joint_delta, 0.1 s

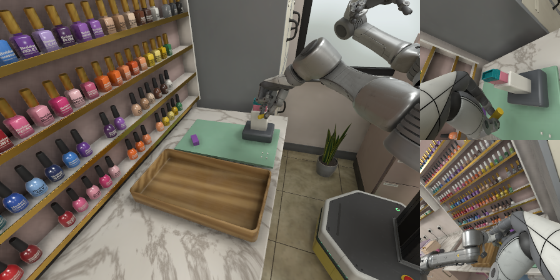R joints 93 56 -16 123 -86 74 -63, 332 15 437, -17 90 -40, 98 18 -1, 104, tips 9 -10 133, 25 112 135, 7 113 135, -11 113 131. L joints 106 84 -88 136 70 -64 39, 581 246 171, 24 33 -91, -81 59 0, 0, tips 17 -39 134, 17 -63 135, 7 -47 70, -11 -45 61. Torso joints 502. Base. Camera 411 856 534, 44 -67 -60, -86 -50 -9

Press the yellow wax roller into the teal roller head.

L513497532442621586293500t501489496i502510496m500500499r500499499 B500500500
